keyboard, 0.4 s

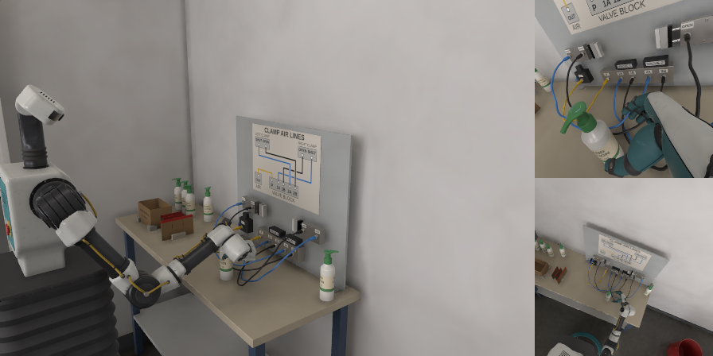R -123 686 1485, -49 61 62, 78 -1 63, 75, tips 15 2 124, 21 91 126, 4 92 125, -13 92 121, -28 94 108. Base. Camera 809, 0 26 97, 100 0 0

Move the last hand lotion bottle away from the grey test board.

> d2 r3 s3
